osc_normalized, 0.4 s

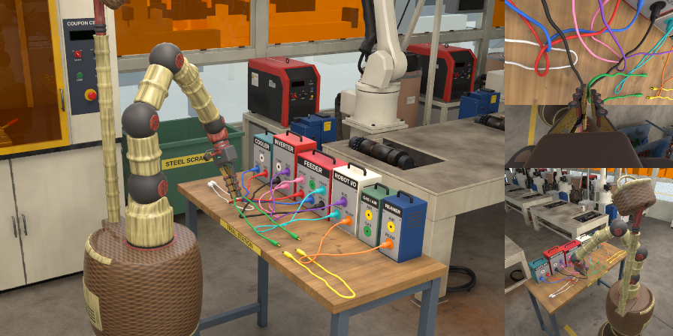R 436 128 94, 13 -40 -91, 24 -88 42, 5. Base. Camera -619 -1742 958, 49 81 -34, 86 -51 1

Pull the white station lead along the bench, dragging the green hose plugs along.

[-0.026, 0.097, -0.214, -0.038, -0.005, -0.003, 0.54, 0.000, 0.000, 0.000]
